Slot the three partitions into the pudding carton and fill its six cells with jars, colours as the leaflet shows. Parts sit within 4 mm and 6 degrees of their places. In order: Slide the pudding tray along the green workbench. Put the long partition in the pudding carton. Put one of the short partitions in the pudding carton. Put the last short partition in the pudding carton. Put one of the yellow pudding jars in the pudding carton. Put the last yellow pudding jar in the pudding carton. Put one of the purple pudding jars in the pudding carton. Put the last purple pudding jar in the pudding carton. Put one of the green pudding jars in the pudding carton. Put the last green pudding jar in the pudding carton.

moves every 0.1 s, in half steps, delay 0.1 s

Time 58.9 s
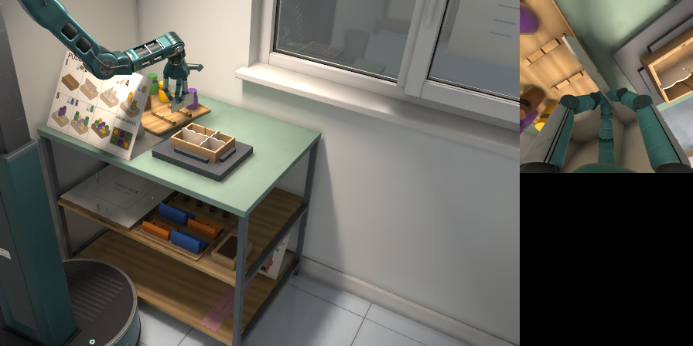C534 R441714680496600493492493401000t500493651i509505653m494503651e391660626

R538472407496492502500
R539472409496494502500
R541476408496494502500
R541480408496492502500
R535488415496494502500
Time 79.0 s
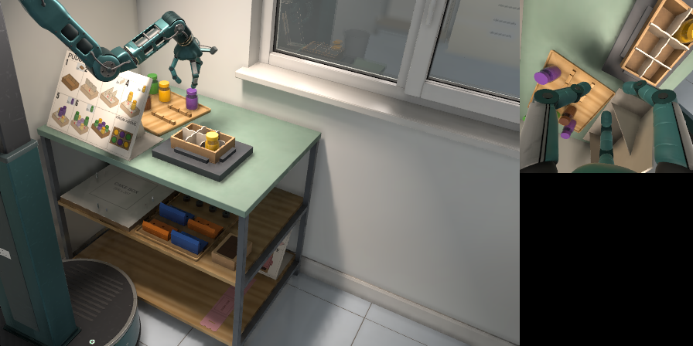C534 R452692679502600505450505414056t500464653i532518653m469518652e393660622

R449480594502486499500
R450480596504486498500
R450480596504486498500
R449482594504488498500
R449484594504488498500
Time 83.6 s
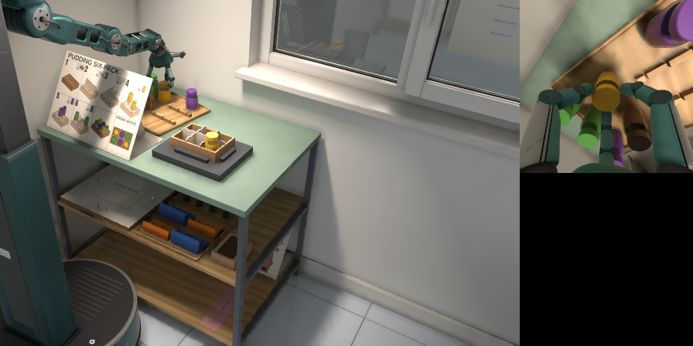C534 R417728744504599511480511403046t500470653i528516653m472516652e385654663

Rt500501500i496497500m504498500
Rt500499500i499500500m504498500
Rt500508497i491495496m508495497
Rt500517493i483490491m516491492
Rt500522490i475486486m523486487
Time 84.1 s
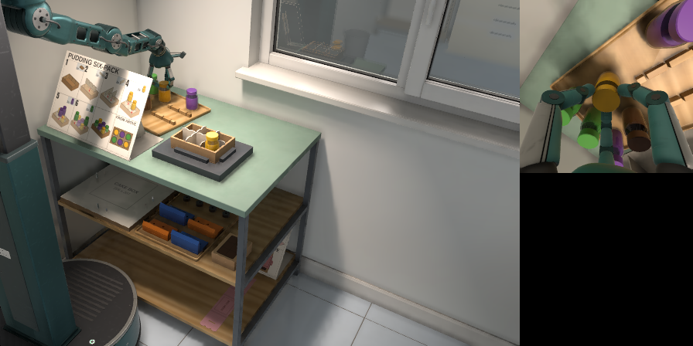C534 R417728744504599511480512403039t500472653i524514653m476514653e385654663

R500496500t500520491i476486487
R500486500
R500470500
R503452497
R508438488
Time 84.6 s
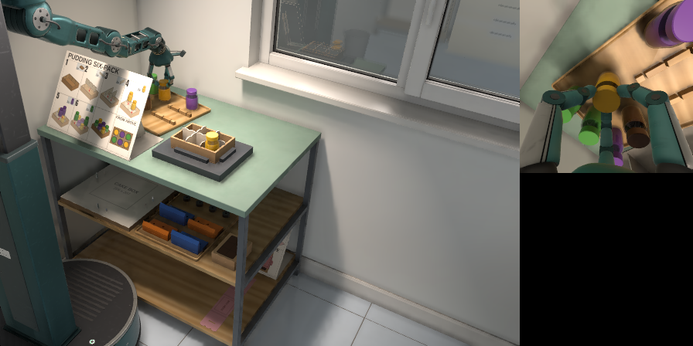C534 R417726744504599511480512403036t500474652i523513652m477513652e385657662

R522432471498500501500
R537432454496502502500
R547434438494502502500
R551440430494502502500
R551450421496502502500
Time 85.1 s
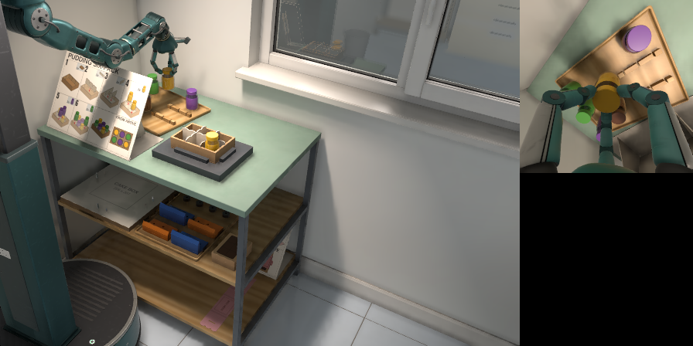C534 R424708735504600509479510403036t500474652i523513652m477513652e387664655

R546458415496504502500
R545464411498504501500
R544468409500504500500
R542474406
R541478404500504500500
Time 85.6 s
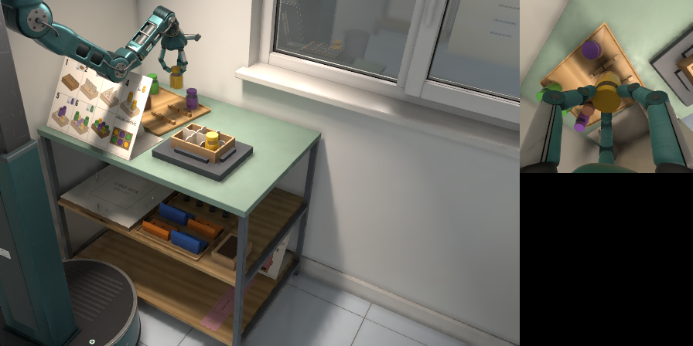C534 R437697712504600508476509403036t500474652i523513652m477513652e394672644

R541480404
R540480405500504500500
R540482405500504500500
R539482403500504500500
R539484403502504499500
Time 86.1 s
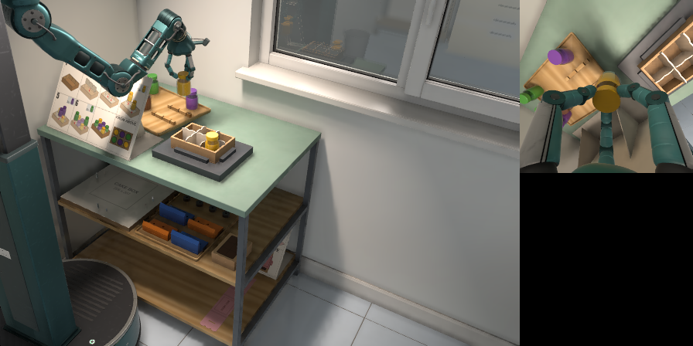C534 R448692685505599509472510404036t500474652i523513652m477513652e400677631

R537488404
R534496411500502500500
R530506424499504498500
R523518442
R516524461500502500500
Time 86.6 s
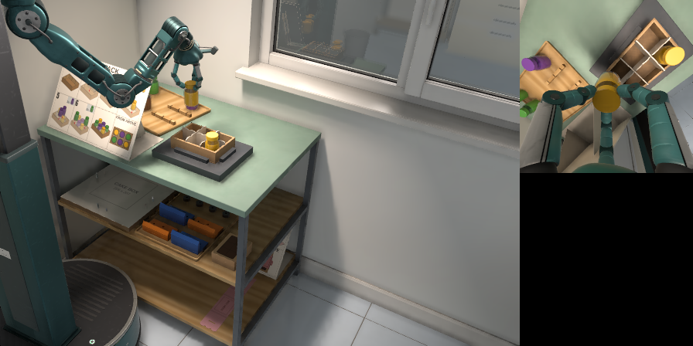C534 R457690661506599510469512406036t500474652i523513652m477513652e405680617

R508524479
R503518492
R499508498
hold
R500498500
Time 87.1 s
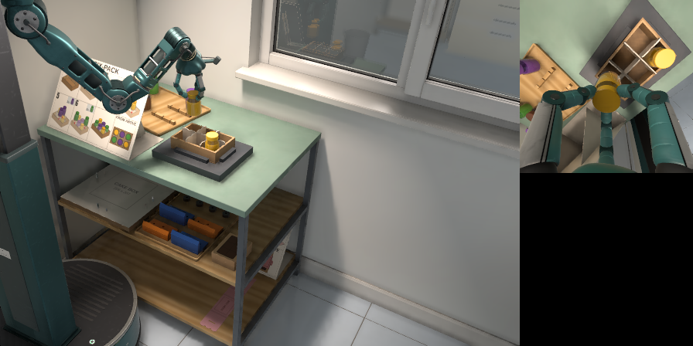C534 R459695655506599511469512406036t500474652i523513652m477513652e403683613

Rt500519492i477486488m523486487
hold
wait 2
R501512502
R501528502
R498542501i477485488
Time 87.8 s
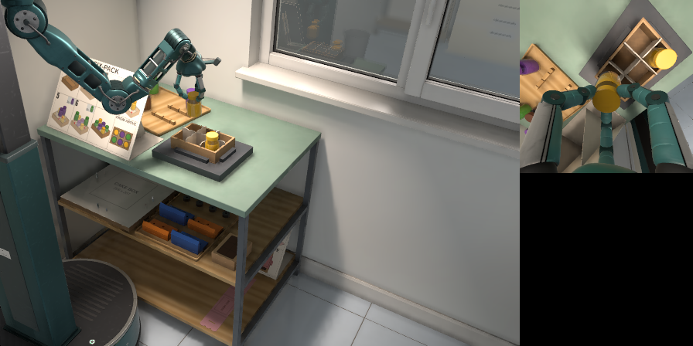C534 R460697655506599510469512406036t500474652i523513652m477513652e403683613

R500548500i477485488
R500544500500502500500i477485488
R500536500i477485487
R498538501i477485487
R498542501i477485487
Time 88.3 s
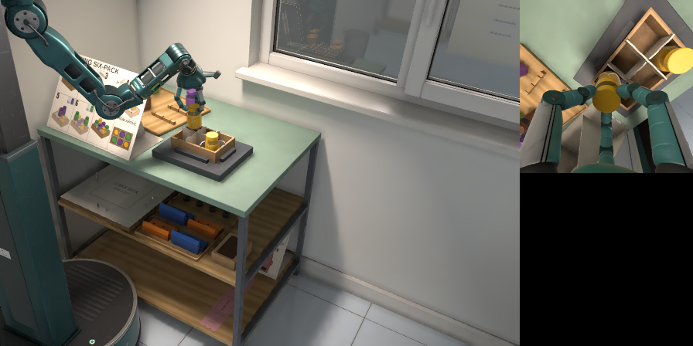C534 R460709655506599510468512406036t500474652i523513652m477513652e398687611

R500544500i477485487
R500542500i477485487m523486487
R499532498i477485487m523486487
R499520498i477485488m523486487
R500508500i477485488m523486487
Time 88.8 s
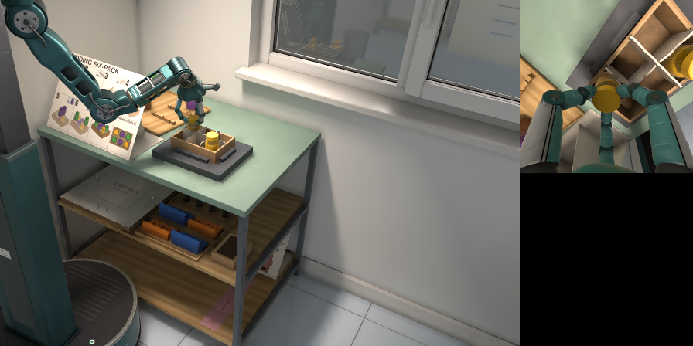C534 R460720655506599510468511406036t500474652i523513652m477513652e394690610

Ri477485487m523486487
Ri477485488m523486488
Ri477485488m523486488
Ri477485488m523486488
Ri478485487m523486487
R500502500t500514495i483488492m517489492
R500500500t500505499i494496498m506496498
Rt500499500i501500500m499500500
hold
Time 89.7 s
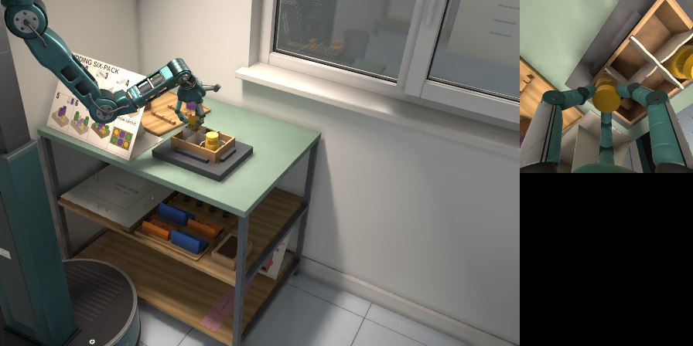C534 R460721655506599510468512406037t500473652i523514652m476514652e394690610

R500498500t500499500i501501500m499501500
R500496500t500498500i501501500m498501500
R500492500t500495500i504503500m495503500
R500486500t500494499i505503500
R498478501t500498500i502501500m499501500
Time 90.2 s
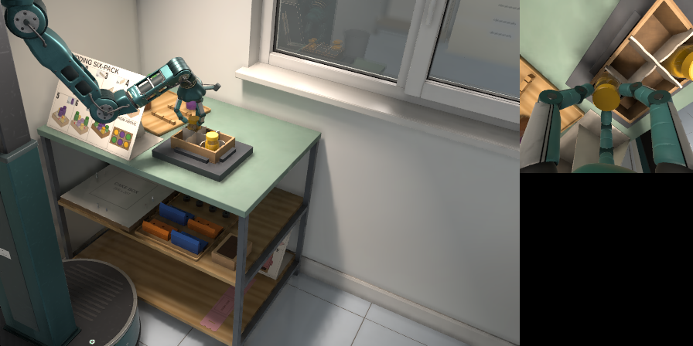C534 R460720655506599510468512406047t500468652i527516652m472516652e394690610

R497460503500498500500t500497500i503502500m497502500
R492444508498494501500
R483444521498488501500t500497500
R475452533497482499500
R464464544496474500500
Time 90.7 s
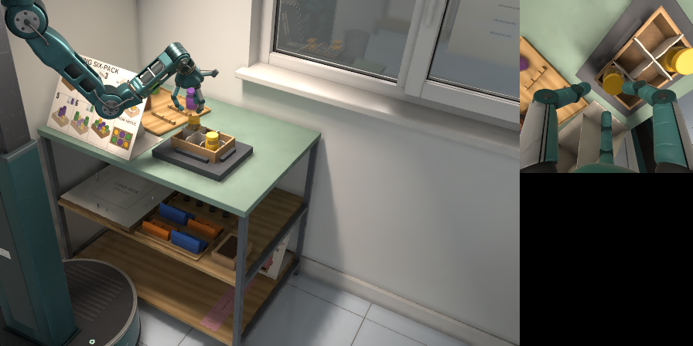C534 R457707658506599510474511404056t500464652i531518652m468518652e397687612

R458474553496470500500
R454484559496466500500
R452488560496464500500
R452490560496464500500
R453490562496466500500
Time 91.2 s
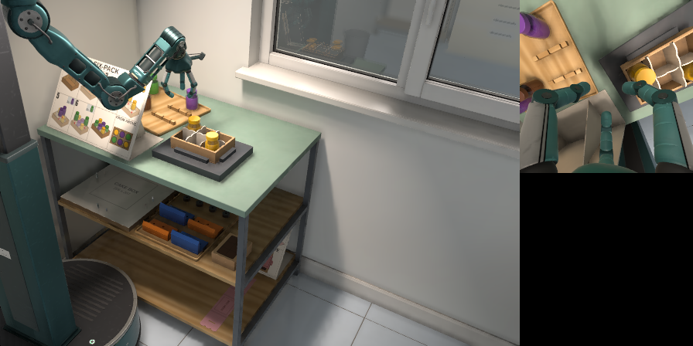C534 R445702673504600507504507400056t500463652i531518652m468518652e398683621

R450492561496466502500
R450494561496464502500
R452496560496464502500
R452496560498464501500
R448496557498464501500
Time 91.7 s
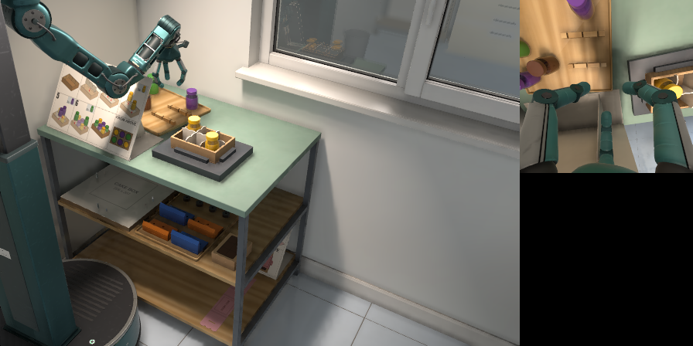C534 R431700690502600504538503407056t500463652i531518652m468518652e397679632

R448496557498466501500
R448500555498466501500
R447502553498464501500
R447502553498464501500
R446502552498464501500
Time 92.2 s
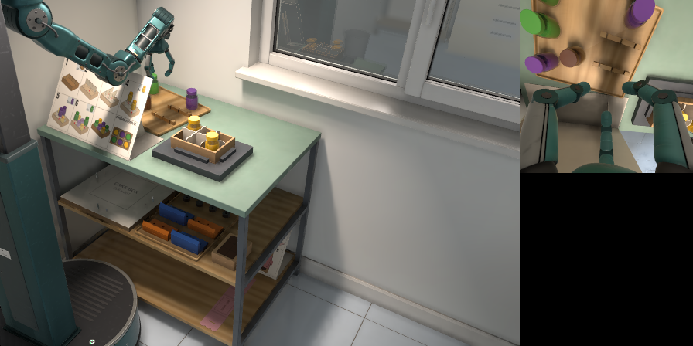C534 R417700706501600502566501425056t500463652i531518652m468518652e393673643

R445504550498464501500
R444508548498466501500
R444510546498466501500
R442510542501464502500
R440512539501464502500
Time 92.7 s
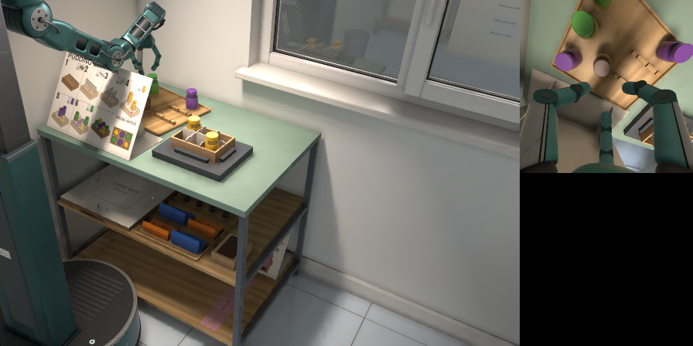C534 R402702719500600500588500452056t500463652i531518652m468518652e388665654

R441516534500464500500
R442520527500464500500
R443524520500466500500
R448528511500468500500
R453534503502472499500
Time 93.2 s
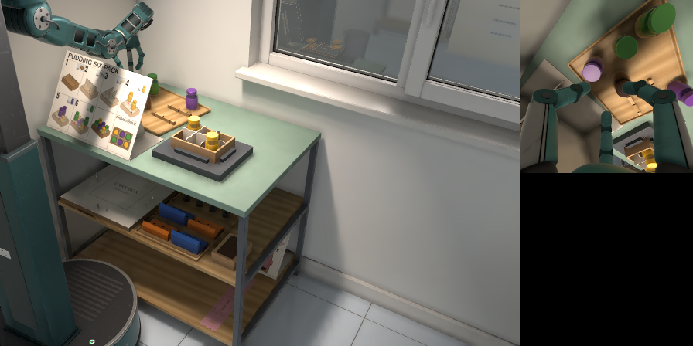C534 R386707727500600499599500484056t500463652i531518652m468518652e381659663

R462538499503478501500
R473538498501484502500
R487528499500492500500
R496518500500496500500
R500510500
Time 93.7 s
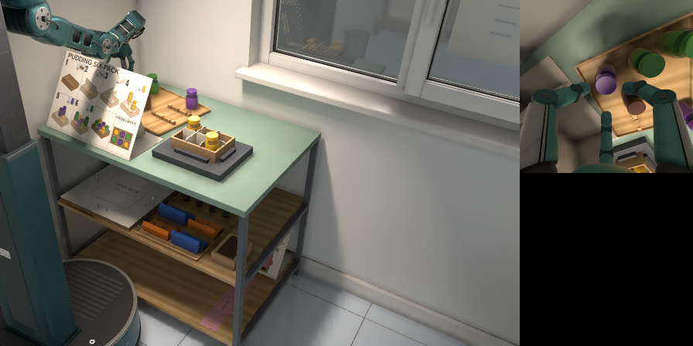C534 R378716727500600500600500500056t500463652i531518652m468518652e376659664

hold
hold
hold
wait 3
R500514500
R498530501
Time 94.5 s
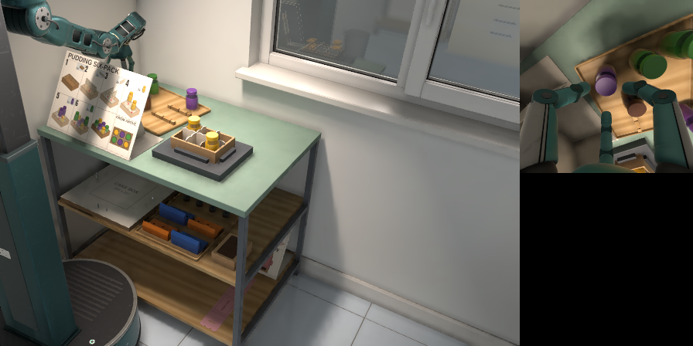C534 R378717727500600500600500500056t500463652i531518652m468518652e376659664

R498540501500502500500
R500544500t500502500i498499500m502499500
R500536500t500505500i496498500m504498500
R500522500
R500510500t500504500i496498500m504498500
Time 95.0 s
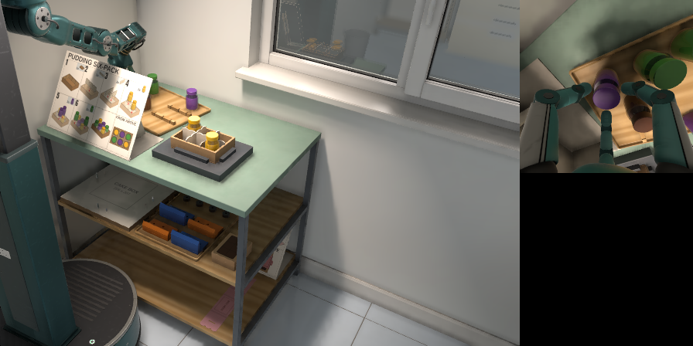C534 R378728727500600500600500499051t500467652i529517652m471517652e376657665

Rt500504500i496498500m503498500
Rt500504500i496498500m503498500
Rt500504500i496498500m503498500
Rt500504500i499500500m503498500
Rt500499500m503498500
Rt500503499i495497498m503498499
Rt500510496i486492494m511493495
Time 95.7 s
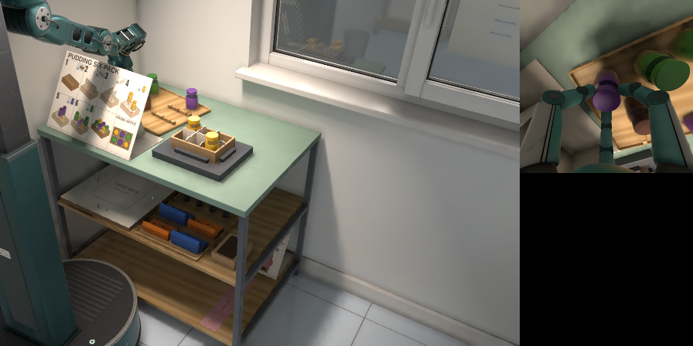C534 R378728727500600500600500499040t500472652i525515653m476514652e376657665

R500498500t500516494i480488491m518490492
R500484500i482489492m516491493
R501468502t500513495i483490492
R504446498500504500500t500513495
R507430495500512500500t500514494i482489491m517490492
R514428492502522499500t500516493i479488490m519489490
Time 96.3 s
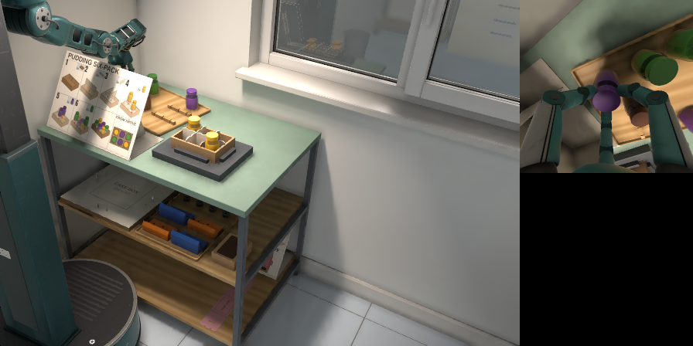C534 R378722727500600500600500498037t500474652i524514652m477513652e376659664

R519434489503530501500t500518492i477486488m521488489
R523444488501534502500t500519492i476486487m522487488
R527452486501536502500
R531458482501538502500
R536466473500538500500
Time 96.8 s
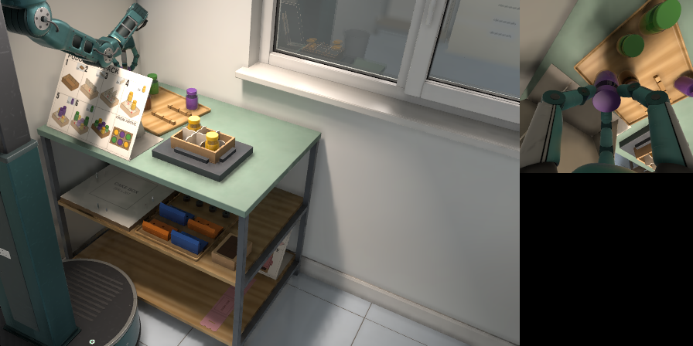C534 R384705724499600502596501471036t500474652i523514652m477513651e378666658

R543472468500538500500
R548478464501538502500
R551482461501538502500
R553484456500536500500
R556488454500536500500
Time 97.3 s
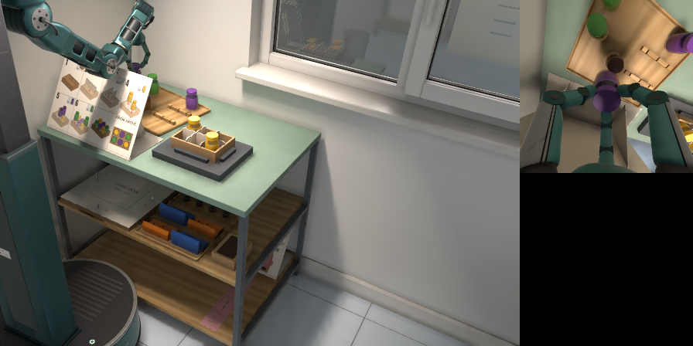C534 R396698715499600503578503438036t500474652i523514652m477513651e383672651

R559490451500538500500
R560492448500538500500
R560492448500538500500
R562494447498536501500
R561492445498536501500
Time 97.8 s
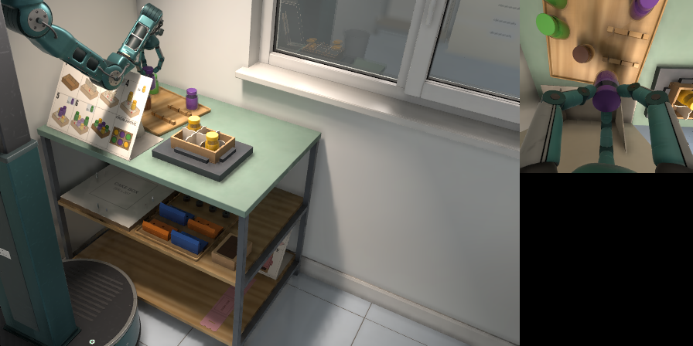C534 R412695701500600504551503414036t500474652i523514652m477513651e389677641

R561492443500538500500
R558492442500538500500
R557490441500538500500
R556490439498538501500
R556490439498536501500
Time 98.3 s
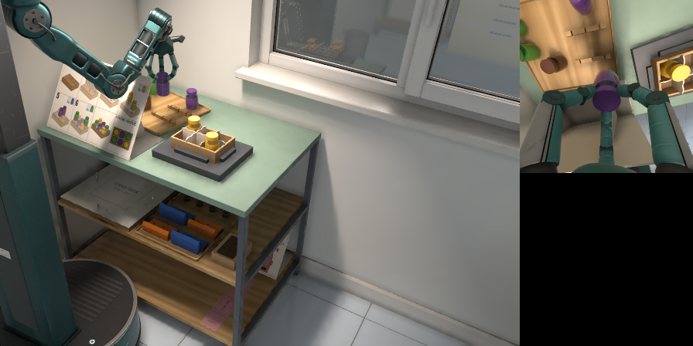C534 R428693686500600504518504402036t500474652i523514652m477513651e395680632

R554490438498536501500
R553488436498538501500
R552486434497538499500
R551486432497536499500
R551486430498536501500
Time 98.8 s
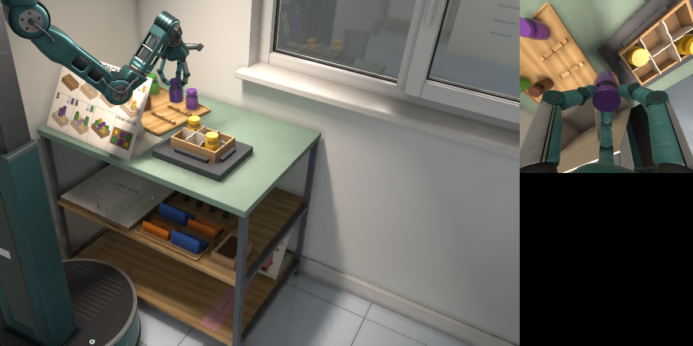C534 R443691668500600503482503402036t500474652i523514652m477513651e401680624

R551486430498538501500
R549488431498538501500
R547492432497536499500
R545496433497534499500
R540502441498530501500
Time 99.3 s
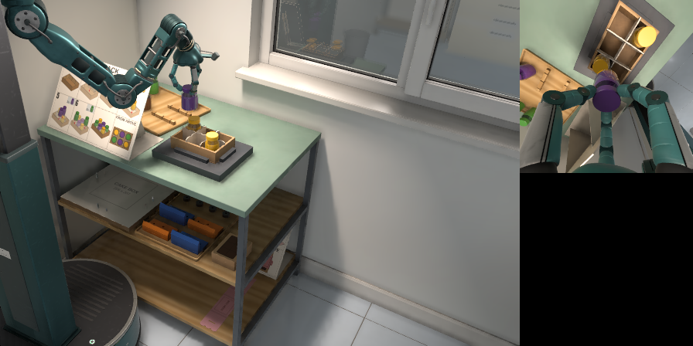C534 R457688649500600501449501414036t500474652i523514652m477513651e407679616

R533508451498526501500
R524522459497522499500
R515532470497516499500
R508530483
R504520494499502498500
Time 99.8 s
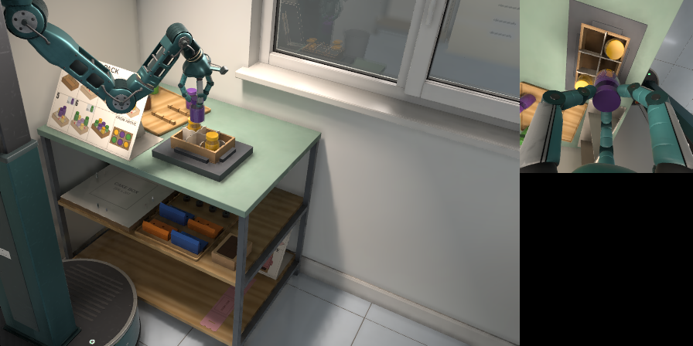C534 R465693636499600500431500428036t500474652i523514652m477513651e408680609

hold
R500502500
R498498501500500500500
R498498501
hold
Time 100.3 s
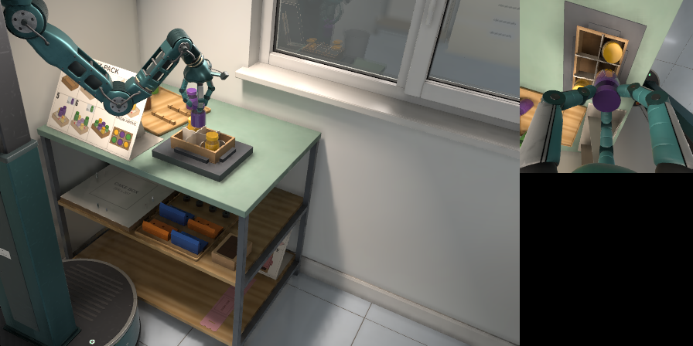C534 R466695635500600500430500429036t500474652i523514652m477513651e406682609

R500498500
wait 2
R500512500
R500528500
R497542499
R497546499501500497500
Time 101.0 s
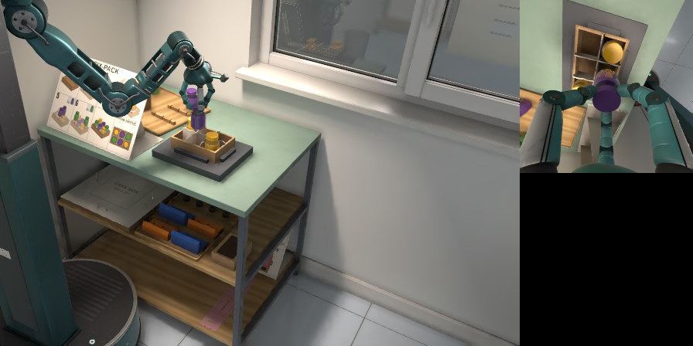C534 R466699635500600500430500429036t500474652i523514652m477513651e405683608

R500542500
R500538500
R500538500
R500542500
R500544500
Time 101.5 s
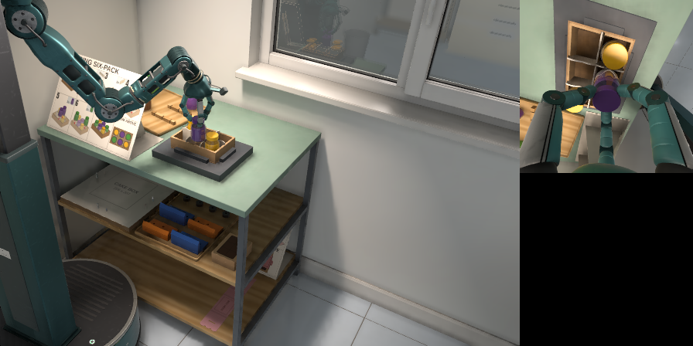C534 R466711635501600500430500429036t500474652i523514652m477513651e399687607

R498542501
R498532501i477485488m523488488
R497520499
R499508498
hold
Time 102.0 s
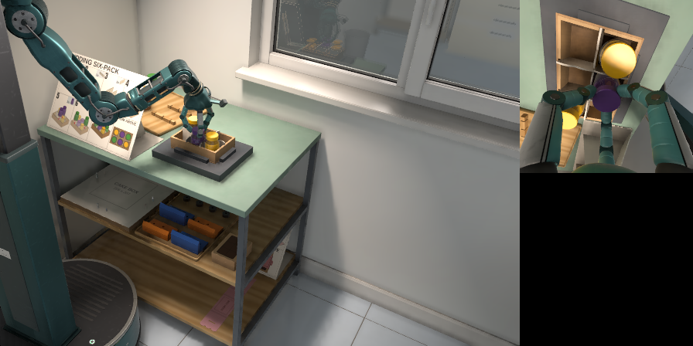C534 R466721635501600500430500429036t500474652i523514652m477513651e395690605

R500500500
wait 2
Rt500510496i488492495m512493495
R500498500t500501500i499500500m501500500
Rt500499500i501500500m499500500
R500496500t500499500i501501500m499501500
R500494500t500498500i501501500m499501500
R500492500t500498500i502501500m498501500
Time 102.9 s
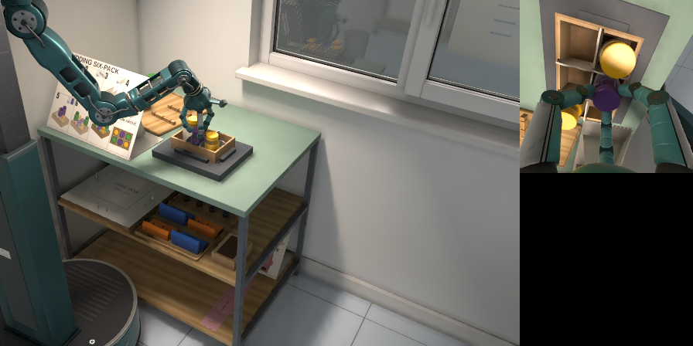C534 R466720635501600500430501429041t500472652i526515653m475514652e395690605

R500488500t500494500i504502500m495503500
R500482500t500498500i502501500m498501500
R500466504t500495500i504502500m496502500
R498450512m497502500
R494448531502496499500
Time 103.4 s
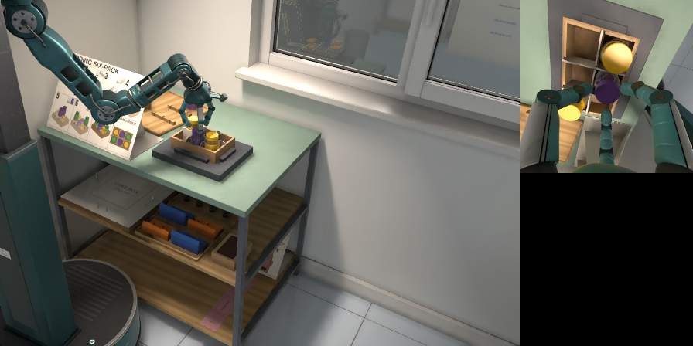C534 R466714636501600500430501429051t500466652i530517653m471517652e397689606

R490452552502492499500
R487462575502490499500
R485474591502488499500
R483482597502488499500
R482486599504486498500
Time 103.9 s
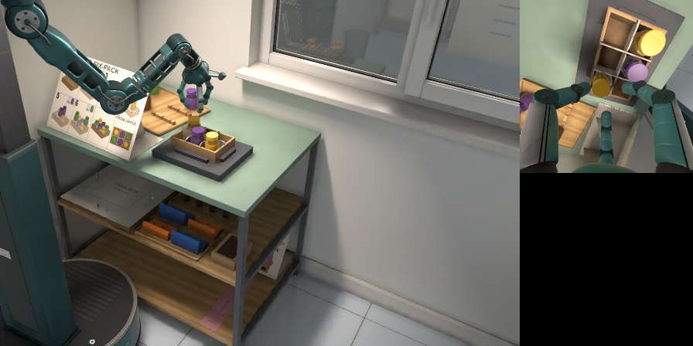C534 R463703654502600502436503423055t500464652i531518653m469518652e401684615

R482488599504486498500
R482490599504488498500
R480494600505488496500
R480496600505486496500
R480498600505486496500
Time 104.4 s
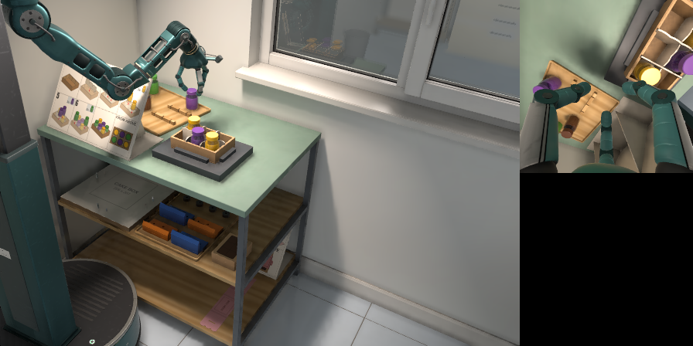C534 R458701682504600505446506416055t500464652i531518653m469518652e401678628

R480502600505486496500
R480504600505486496500
R479506598505488496500
R479510598505488496500
R480516596505486496500
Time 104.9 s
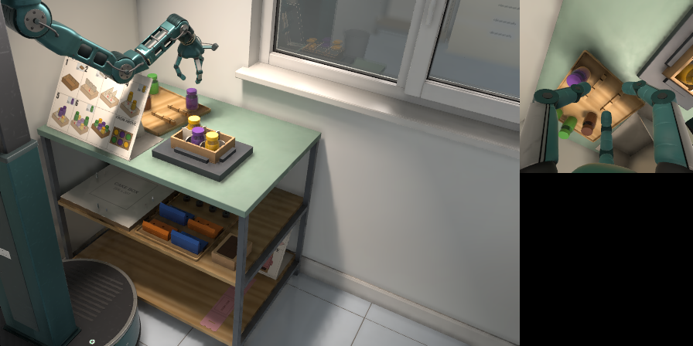C534 R452702710506599508458510410055t500464652i531518653m469518652e399670642

R482522584505488496500
R485530572505490496500
R490536552
R495536533504496498500
R496528517
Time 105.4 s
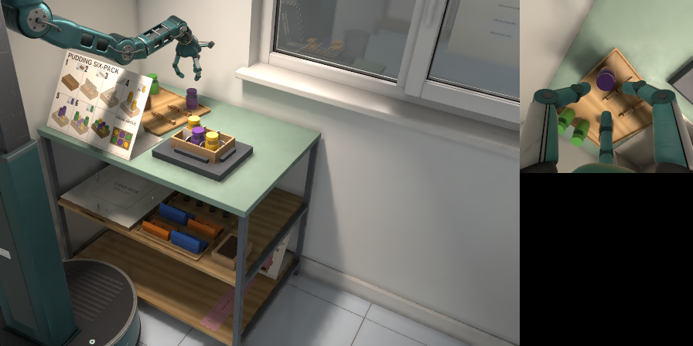C534 R448710729508599511466513407055t500464652i531518653m469518652e398658653

R500518504
R500510500
hold
hold
hold
R500504500
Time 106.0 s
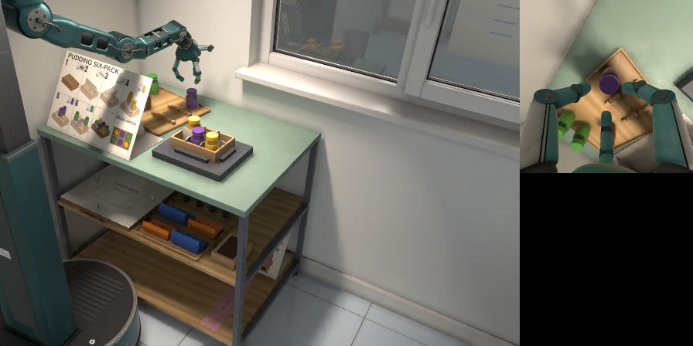C534 R448713731508599512467514407055t500464652i531518653m469518652e398657654

R500514500e500512500
R500520500e500522500
R500518500e500522500
Re500510500
hold
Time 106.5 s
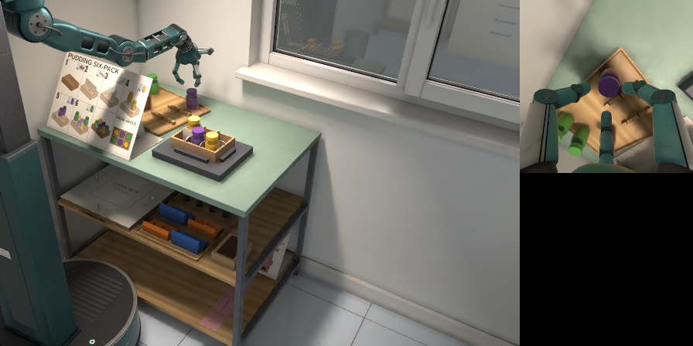C534 R448717731508599512467514407055t500464652i531518653m469518652e398660654

hold
hold
R500502500
R500506500
R502516499
